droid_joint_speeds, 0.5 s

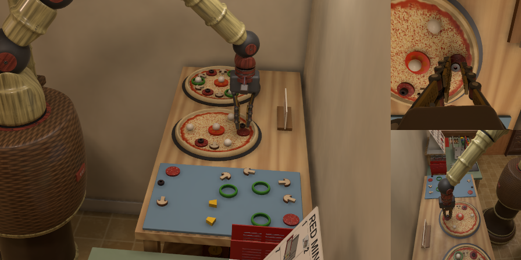R joints -30 42 27 68 0 42 -70, 637 344 59, 1 0 -100, 99 17 1, 19. Torso joints 335. Base. Camera 827 -1168 1042, -19 81 -56, 97 22 0

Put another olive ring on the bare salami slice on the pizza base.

[0.00, 0.04, 0.00, -0.03, 0.00, -0.01, 0.00, 0.86, 0.000, 0.000, 0.000, 0.000]
